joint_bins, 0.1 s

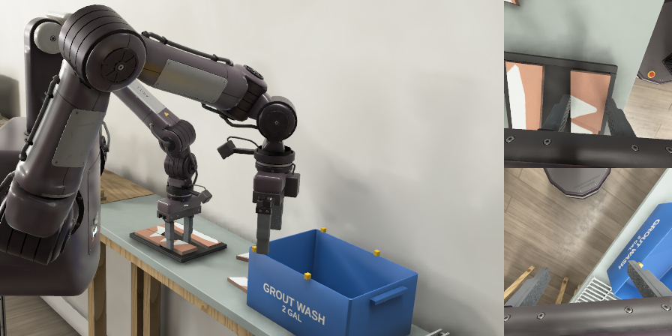R joints 161 14 -140 105 -48 59 -169, 449 -105 271, 0 0 -100, 31 95 0, 110. L joints 6 128 -34 131 -47 14 -105, 291 423 38, 0 -1 -100, -75 -66 1, 48. Torso joints 648. Base. Camera 290 -1174 695, 11 96 -27, 99 -10 5

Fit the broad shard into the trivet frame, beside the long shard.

128 128 128 128 128 128 128 255 127 127 128 127 128 127 128 88 128 128 128 128
